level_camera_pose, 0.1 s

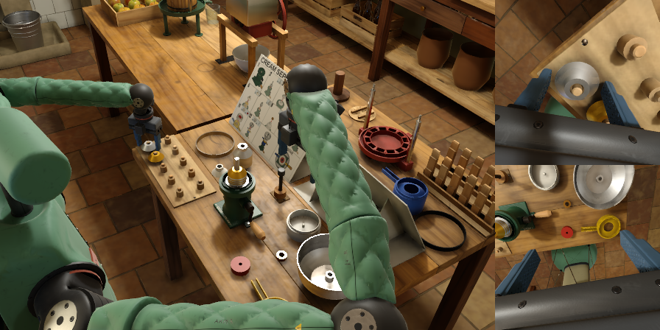R 119 719 850, 0 100 0, 55 0 -84, 110. L -363 1084 1387, 0 100 0, 93 0 -36, 69. Base. Camera 1112, 0 65 76, 100 0 0
R530680463500600500555500416110 L409771597500600500593500464069 B500500500

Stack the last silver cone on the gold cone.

L409771597500600500593500464050
